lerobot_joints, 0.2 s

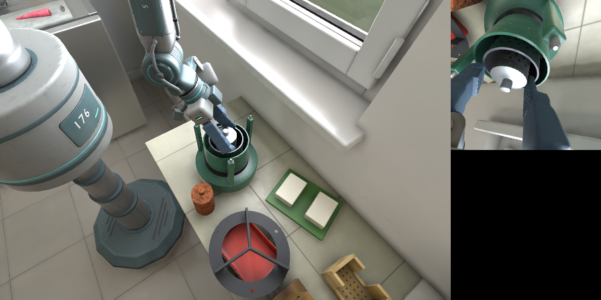R joints -4 52 130 0 -35 0, 535 38 1009, 54 4 -84, -8 100 0, 71. Torso joints 448. Camera 568 -368 1510, -6 55 -83, 100 9 -2
{"j1.pos": -4.4, "j2.pos": 51.6, "j3.pos": 130.4, "j4.pos": 0.2, "j5.pos": -34.7, "j6.pos": -0.3, "grip.pos": 79, "t1.pos": 448.2}

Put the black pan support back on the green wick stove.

{"j1.pos": -4.5, "j2.pos": 51.0, "j3.pos": 130.6, "j4.pos": 0.2, "j5.pos": -34.3, "j6.pos": -0.2, "grip.pos": 79, "t1.pos": 448.2}
